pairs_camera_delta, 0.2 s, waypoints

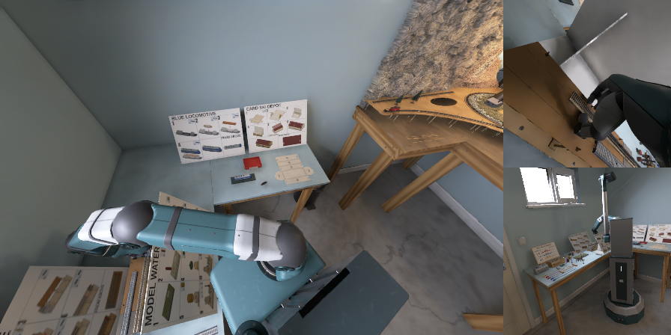R -427 366 705, 4 77 64, 98 -16 12, 14, tips 17 26 107, 17 68 108, 7 43 70. Base. Camera 858, 0 -62 -78

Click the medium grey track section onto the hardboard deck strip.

grip=-1 thumb thumb_x=+0 thumb_y=+0 thumb_z=+0 index index_x=+0 index_y=+0 index_z=+0 middle middle_x=+0 middle_y=+1 middle_z=+4 | base forward=+0 left=+0 turn_left=+0.0
